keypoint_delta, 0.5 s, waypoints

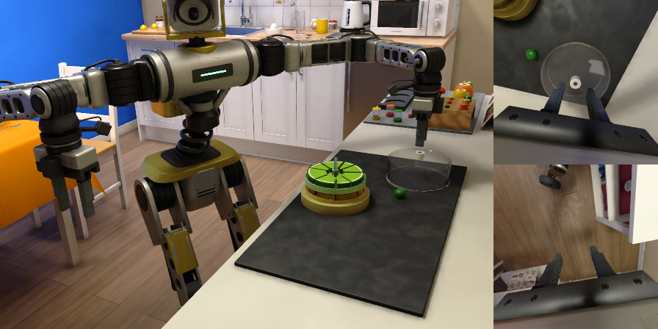R -342 414 812, 0 100 0, 88 0 -47, 53. L 444 462 1217, 0 100 0, 44 0 90, 40. Base. Camera 1411, -2 39 92, 100 5 0

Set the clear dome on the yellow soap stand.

R500500500 L500541499501500499501500499 B500500500
